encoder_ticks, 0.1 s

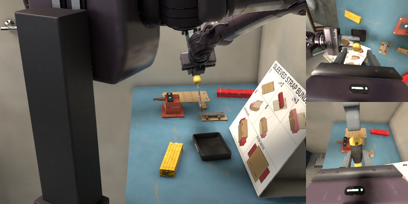R joints 95 47 -125 124 -11 -40 -81, 498 -49 238, 65 41 -64, 59 -80 9, 33. L joints 104 3 -125 54 -61 67 -86, 537 -14 305, -43 -41 -80, 68 44 -59, 62. Torso joints 910. Base. Camera -721 -653 707, 77 50 -40, 53 -85 -2
3130,2584,621,3460,1920,1593,1125,33,3234,2082,623,2660,1356,2815,1067,62,910,0,0,2048

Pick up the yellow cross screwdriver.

3130,2586,620,3463,1922,1592,1123,1,3235,2084,626,2664,1355,2812,1068,62,910,38,37,2045
